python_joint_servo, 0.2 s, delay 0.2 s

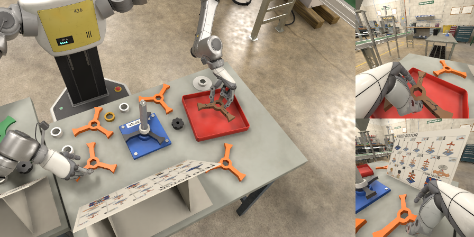R joints 51 53 -36 83 -89 58 -161, 681 -149 52, -18 52 -84, 95 32 0, 37, tips 13 14 134, 16 87 136, 7 47 80, -11 43 71. L joints 72 94 -92 118 36 -37 127, 663 428 68, 35 -42 -84, -77 -64 0, 25, tips 14 -22 134, 17 -77 135, 7 -48 68, -11 -47 60. Torso joints 554. Base. Camera 1185 -99 997, -47 30 -83, 46 89 6
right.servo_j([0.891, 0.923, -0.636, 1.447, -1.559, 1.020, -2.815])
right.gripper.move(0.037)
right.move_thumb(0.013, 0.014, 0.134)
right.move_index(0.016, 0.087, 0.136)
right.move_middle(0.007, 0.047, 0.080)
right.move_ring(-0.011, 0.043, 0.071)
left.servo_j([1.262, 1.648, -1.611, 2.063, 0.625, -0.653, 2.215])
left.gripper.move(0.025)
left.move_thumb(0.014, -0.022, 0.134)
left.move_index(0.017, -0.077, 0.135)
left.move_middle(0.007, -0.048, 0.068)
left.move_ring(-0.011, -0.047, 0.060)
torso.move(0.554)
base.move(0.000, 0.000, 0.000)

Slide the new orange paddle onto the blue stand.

right.servo_j([0.862, 0.891, -0.664, 1.470, -1.608, 0.971, -2.787])
right.gripper.move(0.038)
right.move_index(0.016, 0.088, 0.136)
right.move_ring(-0.011, 0.044, 0.071)
left.servo_j([1.149, 1.604, -1.593, 2.020, 0.479, -0.618, 2.317])
left.gripper.move(0.009)
left.move_thumb(0.015, -0.042, 0.129)
left.move_index(0.018, -0.056, 0.130)
left.move_ring(-0.011, -0.046, 0.060)
